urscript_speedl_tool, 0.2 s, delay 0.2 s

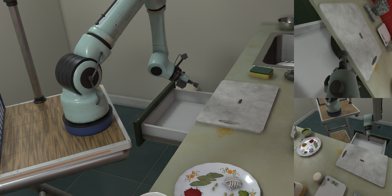R 144 691 1367, 81 58 0, 46 -64 -62, 40. Camera 883, -5 47 88, 99 11 0

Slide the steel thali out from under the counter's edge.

speedl(in_tool([-0.135, -0.081, 0.128, 0.00, 0.00, 0.00]), a=5)
rq_move(0)
